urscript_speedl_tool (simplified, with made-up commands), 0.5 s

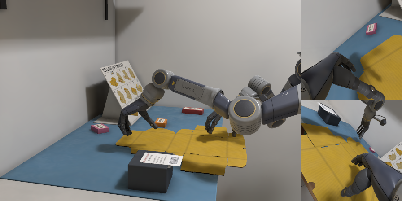R 289 387 1218, -20 98 -5, -96 -21 -19, 90, tips 15 -6 124, 21 99 126, 4 100 125, -12 100 122, -28 100 105. L -64 364 1130, -3 100 1, 97 3 -23, 72, tips 62 30 105, 21 -56 125, 4 -58 121, -12 -55 117, -29 -61 112. Base. Camera 1253, 0 21 98, 100 -1 0

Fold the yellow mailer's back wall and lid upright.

right: speedl(in_tool([0.006, -0.015, 0.050, 0.00, 0.00, 0.02]), a=5)
right: rq_move(15)
right: set_thumb([0.000, 0.000, 0.000])
right: set_index([0.000, 0.000, 0.000])
right: set_middle([0.000, 0.000, 0.000])
right: set_ring([0.000, 0.000, 0.000])
right: set_little([0.000, 0.000, 0.000])
left: speedl(in_tool([0.005, -0.064, 0.044, 0.00, 0.00, 0.02]), a=5)
left: rq_move(106)
left: set_thumb([0.012, -0.002, -0.006])
left: set_index([0.000, 0.016, -0.010])
left: set_middle([0.002, 0.020, -0.006])
left: set_ring([0.001, 0.015, -0.006])
left: set_little([0.004, 0.008, -0.003])
set_base([0.000, 0.000, 0.000])
